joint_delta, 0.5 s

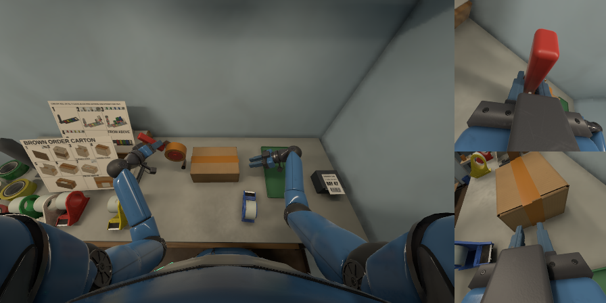R joints 13 23 68 60 -98 -86, 579 -138 102, 7 87 -50, 99 -14 -10, 28. L joints 31 7 111 46 -69 -2, 602 352 231, 88 -26 -41, 5 -79 61, 26. Torso joints 755. Base. Head 0 52. Camera 106 0 814, 61 0 -79, 0 -100 0

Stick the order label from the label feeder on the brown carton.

R620413574621482607500 L501499501504500502474 B500500500
